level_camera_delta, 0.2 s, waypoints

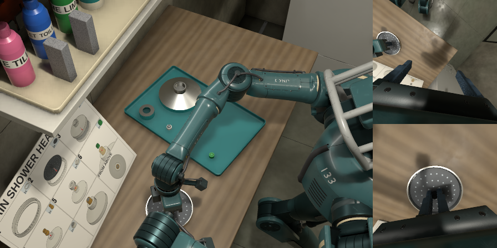R -60 1200 579, -1 100 0, 23 1 -97, 13. L -58 960 313, 0 100 0, -10 0 -100, 110. Base. Camera 1221, -1 81 58, 100 1 0

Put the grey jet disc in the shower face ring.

R500502500500501500514 L500500500 B499500500
